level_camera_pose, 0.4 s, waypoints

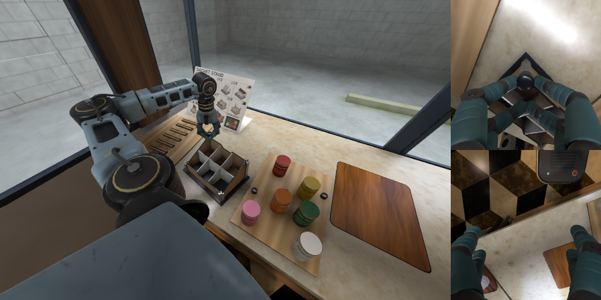R 427 230 -184, 0 100 0, -57 0 82, 112, tips 19 -66 131, 19 66 131, -19 66 131, -19 -66 131. L -72 423 513, 0 100 1, 100 0 3, 17, tips 19 16 130, 19 -17 131, -19 -5 127, -19 6 127. Base. Head 55 45. Camera 564, 0 71 71, 100 0 0
R607557204500600500443500582112t500500500i500500500m500500500r500500500 L482606378500600501600500503017t500500500i500500500m500500500r500500500 B500500500 E500500

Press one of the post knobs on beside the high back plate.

L482607378500600501600500503002t500477490i500535480m500522486r500479486
